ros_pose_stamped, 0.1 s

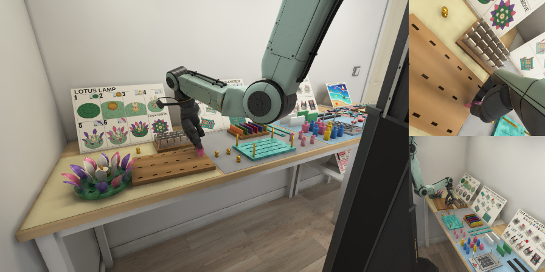R 405 -233 56, -53 31 -79, 36 -76 -54, 0, tips 20 46 148, 22 66 150, 8 52 86, -13 48 76. Base. Camera 209 425 357, 24 -90 -36, -97 -25 -2
pose: {position: {x: 0.4050, y: -0.2330, z: 0.0562}, orientation: {x: -0.912, y: -0.253, z: 0.223, w: 0.234}}
gripper: {position: 0.0000}
thumb: {thumb_x: 0.0196, thumb_y: 0.0461, thumb_z: 0.1480}
index: {index_x: 0.0220, index_y: 0.0657, index_z: 0.1499}
middle: {middle_x: 0.0077, middle_y: 0.0520, middle_z: 0.0862}
ring: {ring_x: -0.0135, ring_y: 0.0483, ring_z: 0.0762}
base: {forward: 0.0000, left: 0.0000, turn_left: 0.000}

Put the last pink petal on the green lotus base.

pose: {position: {x: 0.4053, y: -0.2322, z: 0.0701}, orientation: {x: -0.911, y: -0.257, z: 0.224, w: 0.233}}
thumb: {thumb_x: 0.0206, thumb_y: 0.0551, thumb_z: 0.1450}
index: {index_x: 0.0229, index_y: 0.0571, index_z: 0.1470}
middle: {middle_x: 0.0077, middle_y: 0.0520, middle_z: 0.0822}
ring: {ring_x: -0.0135, ring_y: 0.0483, ring_z: 0.0740}
base: {forward: 0.0001, left: 0.0000, turn_left: 0.000}
